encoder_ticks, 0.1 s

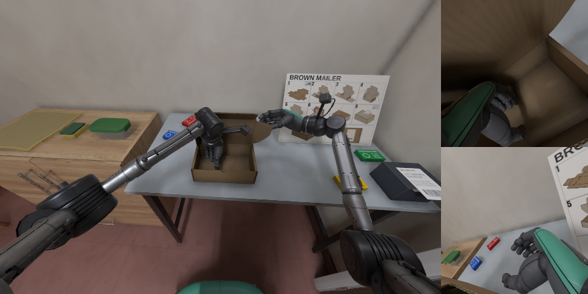R joints 38 18 4 82 75 -67 21, 636 -169 145, 2 93 -36, 100 -2 0, 47, tips 15 16 124, 21 78 125, 4 78 126, -13 79 122, -27 80 109. L joints 63 17 -58 89 40 -94 52, 527 11 29, -32 1 -95, -95 5 32, 41, tips 15 -19 124, 21 -75 125, 4 -75 125, -12 -76 121, -27 -78 109. Torso joints 216. Base. Head 0 34. Camera 157 0 470, 72 0 -69, 0 -100 0
2482,2251,2088,2977,2897,1281,2283,47,15,16,124,21,78,125,4,78,126,-13,79,122,-27,80,109,2766,2246,1383,3061,2499,978,2635,41,15,-19,124,21,-75,125,4,-75,125,-12,-76,121,-27,-78,109,216,0,0,2048,2047,2440

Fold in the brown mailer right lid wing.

2479,2253,2089,2985,2897,1279,2287,46,15,16,125,21,78,125,4,78,126,-13,79,122,-27,81,109,2766,2246,1383,3061,2499,978,2635,41,15,-19,124,21,-74,125,4,-76,125,-12,-76,121,-27,-78,110,216,0,0,2048,2047,2440
